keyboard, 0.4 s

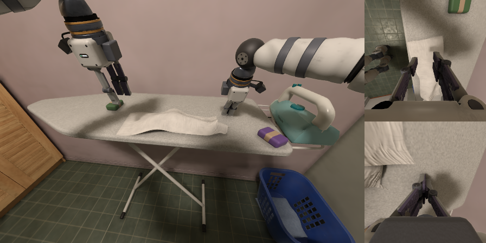R 188 255 435, 6 94 34, 14 -34 93, 0. L -190 142 345, 3 98 21, 14 -21 97, 36. Camera 1153, 0 57 82, 100 0 0

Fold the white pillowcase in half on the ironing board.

R> r17 s17 q1
